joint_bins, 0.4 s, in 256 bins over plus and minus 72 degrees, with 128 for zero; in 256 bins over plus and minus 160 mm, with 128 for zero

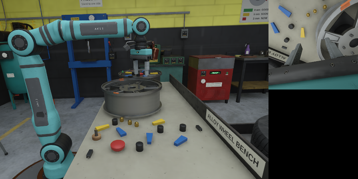R joints 56 -8 98 0 91 -42, 345 -419 284, 0 0 -100, 25 97 0, 64. Base. Camera -382 -809 435, 82 49 -28, 51 -86 -3

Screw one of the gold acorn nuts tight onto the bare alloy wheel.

129 128 129 128 128 128 67 128 128 128
